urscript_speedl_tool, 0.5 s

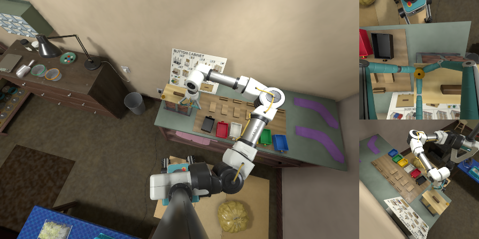R 73 864 429, 0 100 0, -68 0 73, 20, tips 0 -16 166, 14 9 166, -15 9 166. Base. Camera 1030, 0 94 35, 100 0 0

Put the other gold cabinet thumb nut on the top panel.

speedl(in_tool([-0.001, 0.001, 0.007, 0.00, 0.00, 0.00]), a=5)
rq_move(247)
set_thumb([0.000, 0.000, 0.000])
set_index([0.000, 0.000, 0.000])
set_middle([0.000, 0.000, 0.000])
set_base([0.000, 0.000, 0.000])
